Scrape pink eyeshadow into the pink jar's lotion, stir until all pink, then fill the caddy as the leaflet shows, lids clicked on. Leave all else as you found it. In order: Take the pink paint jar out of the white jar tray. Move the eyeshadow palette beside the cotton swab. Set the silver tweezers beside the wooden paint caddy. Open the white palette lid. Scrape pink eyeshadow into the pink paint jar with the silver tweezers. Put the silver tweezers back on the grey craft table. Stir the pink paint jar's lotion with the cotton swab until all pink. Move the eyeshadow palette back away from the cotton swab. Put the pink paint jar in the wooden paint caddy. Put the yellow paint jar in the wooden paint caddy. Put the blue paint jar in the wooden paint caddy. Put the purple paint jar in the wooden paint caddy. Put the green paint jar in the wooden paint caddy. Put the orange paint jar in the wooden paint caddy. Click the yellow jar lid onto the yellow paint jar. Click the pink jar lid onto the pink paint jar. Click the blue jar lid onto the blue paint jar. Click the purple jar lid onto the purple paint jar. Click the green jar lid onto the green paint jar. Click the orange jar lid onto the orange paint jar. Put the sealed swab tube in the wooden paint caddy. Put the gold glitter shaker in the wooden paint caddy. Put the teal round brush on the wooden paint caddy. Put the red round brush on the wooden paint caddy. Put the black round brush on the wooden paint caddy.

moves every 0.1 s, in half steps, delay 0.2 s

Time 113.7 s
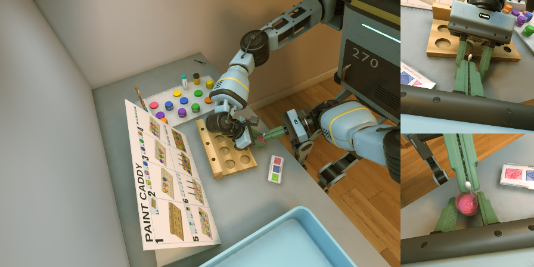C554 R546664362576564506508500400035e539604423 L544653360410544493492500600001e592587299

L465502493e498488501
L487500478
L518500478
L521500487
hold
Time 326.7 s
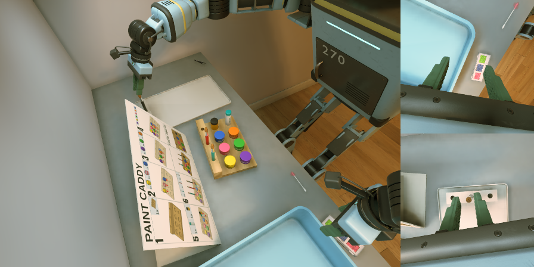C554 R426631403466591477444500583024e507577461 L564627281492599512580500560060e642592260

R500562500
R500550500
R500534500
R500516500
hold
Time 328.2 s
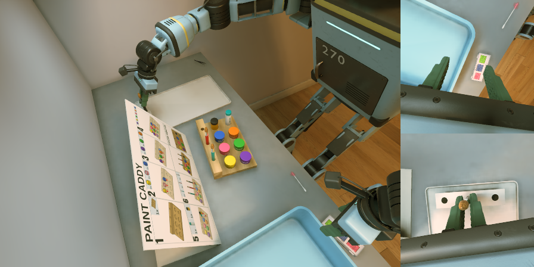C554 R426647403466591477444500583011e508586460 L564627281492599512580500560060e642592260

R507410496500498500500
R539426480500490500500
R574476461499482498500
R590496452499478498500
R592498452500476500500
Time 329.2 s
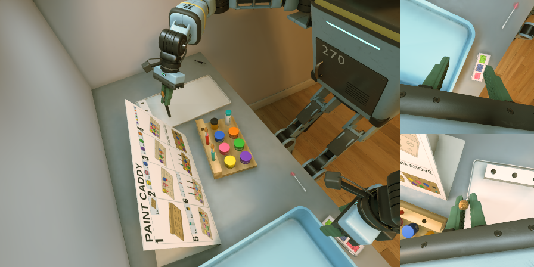C554 R457633387473591469424500565011e508577472 L564627281492599512580500560060e642592260

R594496451499476498500e497490490
R594496451499476498500e497494486
R586498457502478499500
R552496474
R520500490500496500500
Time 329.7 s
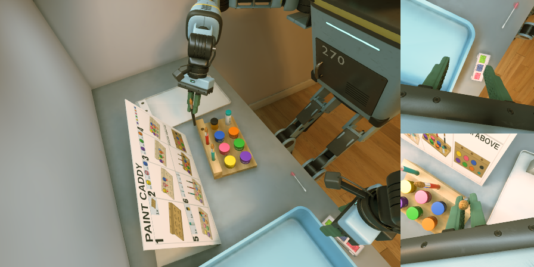C554 R483632374480591464412500547011e508575471 L564627281492599512580500560060e642592260

hold
hold
R500508500
R501514502
R501518502
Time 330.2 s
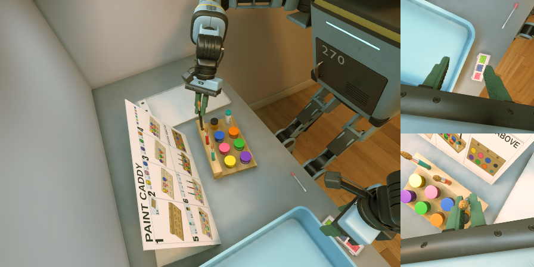C554 R488631372481591463410499544011e508575469 L564627281492599512580500560060e642592260

R500516500
R500516500
R500514500
R498510501
hold
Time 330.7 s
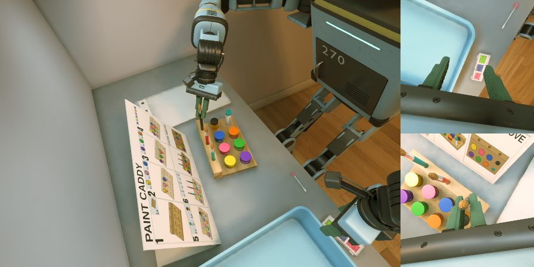C554 R488636372482591463410499544011e508577469 L564627281492599512580500560060e642592260

R500500500
hold
R500504500
R500524500
R500544500
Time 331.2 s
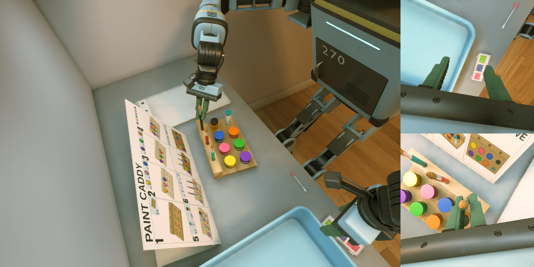C554 R488637372482591463410499544011e508577469 L564627281492599512580500560060e642592260

R500544500
R499528498
R500514500
hold
hold
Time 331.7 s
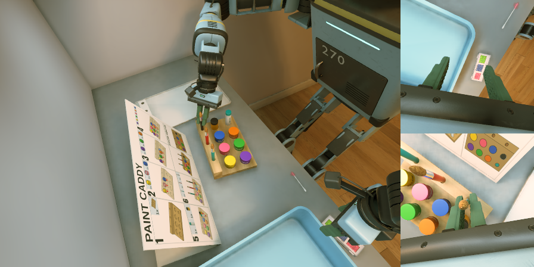C554 R488645372482591463410499544011e508582468 L564627281492599512580500560060e642592260

hold
R500500500500500500513
hold
hold
hold
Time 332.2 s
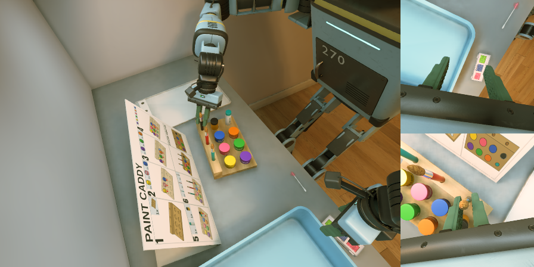C554 R488646372481591463410499544023e508582468 L564627281492599512580500560060e642592260

hold
hold
R500462500e499476503
R500424500e499458507
R500410500e500456504
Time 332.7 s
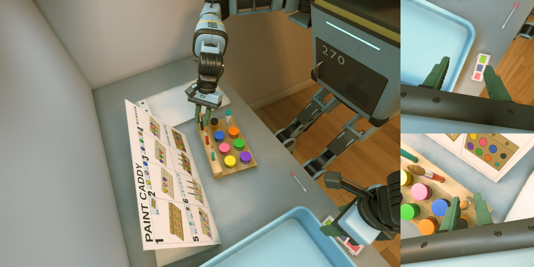C554 R488645372482591463410499544024e508582468 L564627281492599512580500560060e642592260

R507418505501500497536e502462508
R533436526e506468530
R564460551500500500500e513478556
R579472563e518482567
R575474561
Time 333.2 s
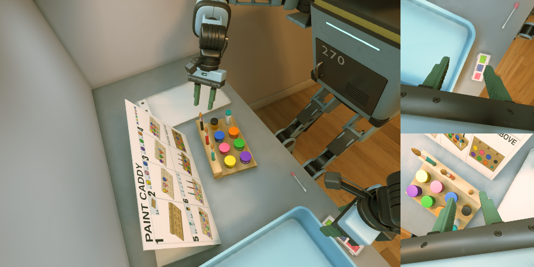C554 R493625376482591463410500544048e508572472 L564627281492599512580499560060e642592260

R547486535
R514496511
R500500500
hold
hold
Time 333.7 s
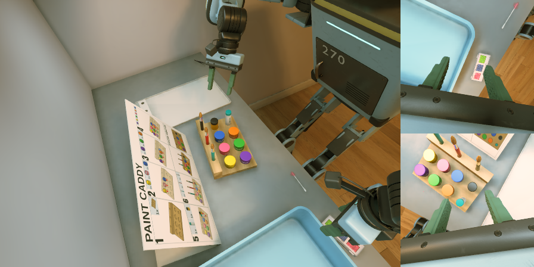C554 R505620386481591463410499544060e512569484 L564627281492599512580499560060e642592260

hold
hold
hold
hold
hold
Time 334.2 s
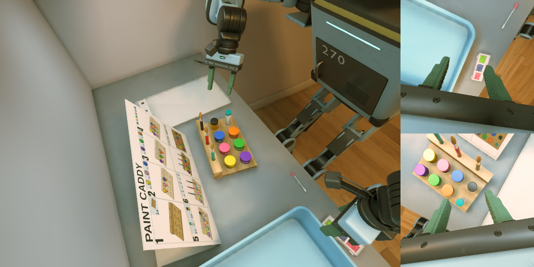C554 R505620386482591463410500544060e512569484 L564627281492599512580500560060e642592260

hold
hold
hold
hold
hold
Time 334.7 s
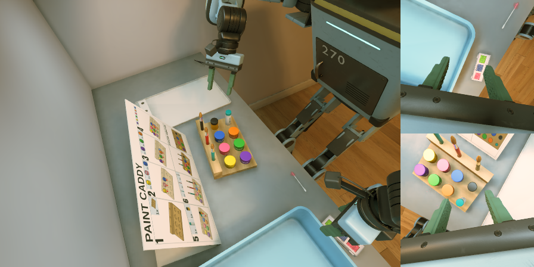C554 R505620386482591463410500544060e512569484 L564627281492599512580500560060e642592260

hold
hold
hold
hold
hold
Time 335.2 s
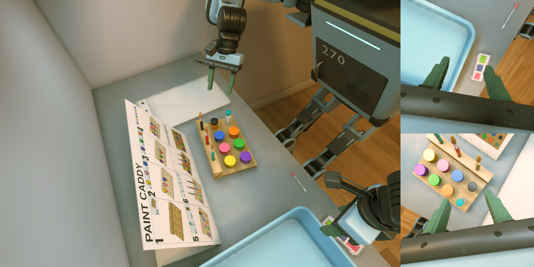C554 R505620386482591463410500544060e512569484 L564627281492599512580500560060e642592260

done
